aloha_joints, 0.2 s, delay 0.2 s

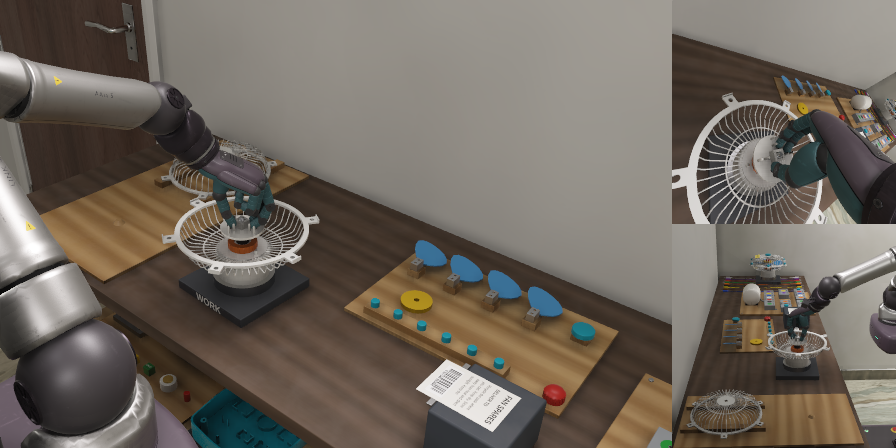R joints -88 43 -69 102 7 45 68, 490 208 142, 2 1 -100, 76 -66 1, 20, tips 15 28 125, 23 63 125, 6 63 125, -10 43 56, -22 42 51. Torso joints 635. Base. Camera -205 -542 751, 67 53 -52, 64 -77 3
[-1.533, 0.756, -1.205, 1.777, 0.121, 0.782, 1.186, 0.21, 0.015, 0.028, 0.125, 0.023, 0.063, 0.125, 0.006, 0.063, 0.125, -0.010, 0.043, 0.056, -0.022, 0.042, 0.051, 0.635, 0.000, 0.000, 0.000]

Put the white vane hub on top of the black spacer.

[-1.520, 0.775, -1.187, 1.786, 0.132, 0.758, 1.192, 0.05, 0.017, 0.037, 0.122, 0.023, 0.059, 0.124, 0.006, 0.060, 0.124, -0.011, 0.042, 0.056, -0.021, 0.042, 0.052, 0.635, 0.000, 0.000, 0.000]
